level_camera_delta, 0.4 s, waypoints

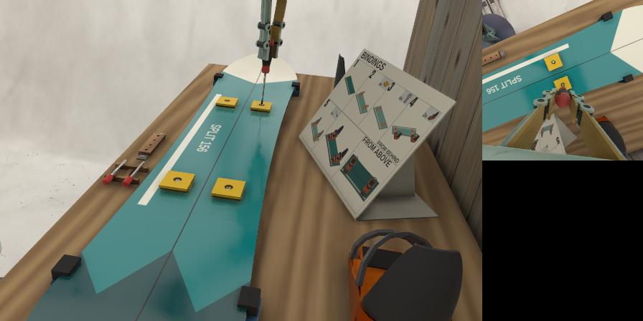R 101 298 1300, -2 100 1, 65 1 76, 32. Base. Camera 483, 3 46 89, 100 -7 0

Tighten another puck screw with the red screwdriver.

R496503498499577500492 B500500500
